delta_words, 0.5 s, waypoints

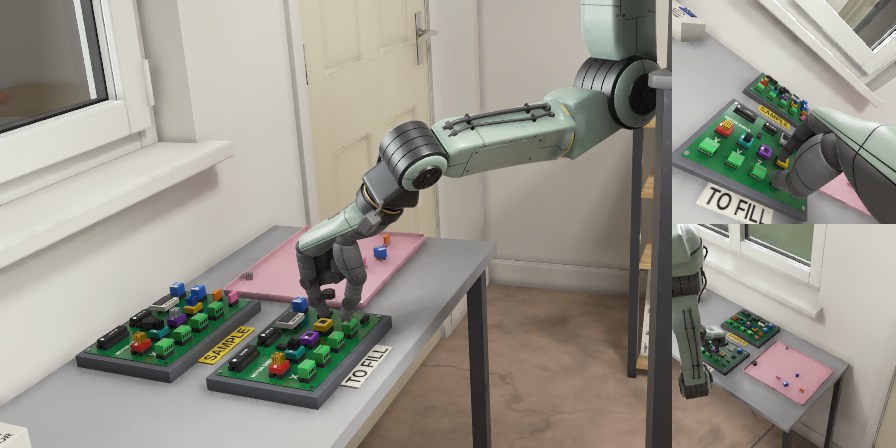R -47 501 1123, -3 100 4, -84 -5 53, 8, tips 19 36 149, 21 73 151, 8 54 77, -13 51 68. Camera 576, -3 32 95, 100 9 0

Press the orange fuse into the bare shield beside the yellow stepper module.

R right 6 up 9 away 128 tipaway 4 ccw 1 tipright 1 close 4t500504500i500500499m500498509r500497511
